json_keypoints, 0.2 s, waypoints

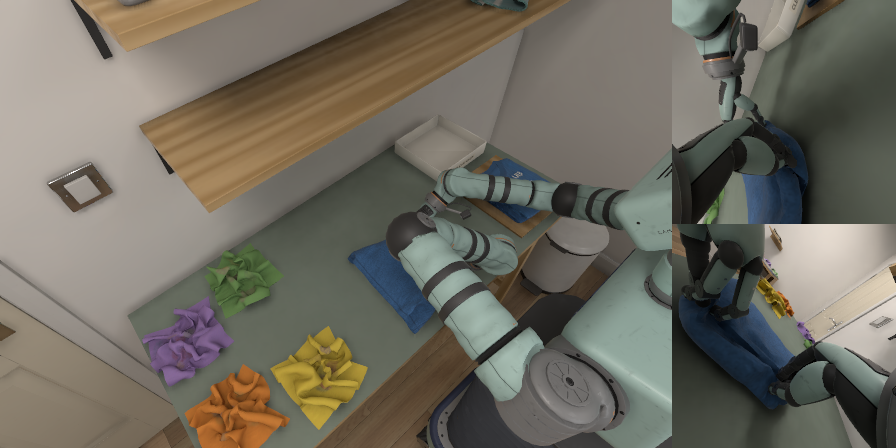R 540 -19 812, 12 27 -96, 4 96 28, 0, tips 17 36 104, 17 49 106, 3 47 103. L 405 -17 813, 5 27 -96, -98 22 1, 0, tips 11 -49 100, 17 -37 101, 3 -57 105. Base. Camera 127 509 1720, 52 -35 -78, -63 -78 -7
{"right": {"points": [526.0, -51.0, 926.6, 539.4, -28.3, 809.1, 540.2, -9.1, 814.6], "thumb": [16.7, 36.1, 103.8], "index": [17.5, 49.1, 106.2], "middle": [3.4, 47.1, 103.3]}, "left": {"points": [398.1, -49.8, 927.9, 394.9, -15.1, 812.7, 414.4, -19.4, 812.6], "thumb": [11.0, -48.8, 99.9], "index": [17.1, -36.9, 100.7], "middle": [2.9, -56.6, 104.8]}, "base": [0.0, 0.0, 0.000]}

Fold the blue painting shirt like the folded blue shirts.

{"right": {"points": [526.9, -41.6, 926.1, 540.2, -18.7, 808.6, 541.1, 0.5, 814.2], "thumb": [18.0, 67.4, 84.8], "index": [16.0, 22.9, 92.7], "middle": [3.9, 39.9, 99.3]}, "left": {"points": [398.5, -40.5, 926.5, 395.2, -5.8, 811.2, 414.7, -10.1, 811.1], "thumb": [17.4, -70.0, 85.3], "index": [16.3, -27.2, 95.2], "middle": [4.3, -45.1, 100.8]}, "base": [0.1, 0.0, 0.000]}
